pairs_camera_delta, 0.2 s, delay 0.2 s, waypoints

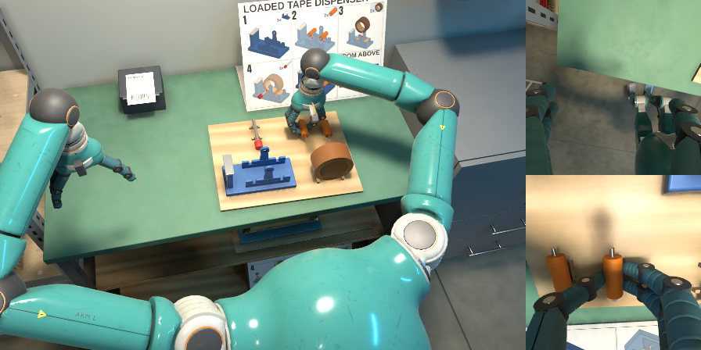R 114 -136 1283, -4 54 84, -98 13 -14, 16, tips 0 -17 145, 12 17 147, -12 17 147. L -343 24 932, -4 54 84, 92 -30 24, 126, tips 0 75 145, 12 -74 147, -12 -74 147. Base. Camera 1038, 4 -54 -84

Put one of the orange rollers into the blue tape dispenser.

R: position x=-9 y=-31 z=-74 rotation rx=+0.2 ry=-0.1 rz=+0.1 grip=-14 thumb thumb_x=+0 thumb_y=+15 thumb_z=-7 index index_x=+0 index_y=-13 index_z=-5 middle middle_x=+0 middle_y=-13 middle_z=-5 | L: position x=+0 y=+0 z=+0 | base forward=+0 left=+0 turn_left=+0.0
